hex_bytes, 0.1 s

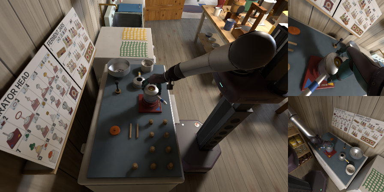R 70 658 594, -12 99 4, -94 -13 33, 89, tips 14 -7 124, 23 98 126, 6 97 126, -10 43 56, -22 42 51. Base. Camera 801, 3 77 64, 100 -4 0

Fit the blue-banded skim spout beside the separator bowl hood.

7FE7F1873800800800397800800800800800800800800800800800800800800800800800800
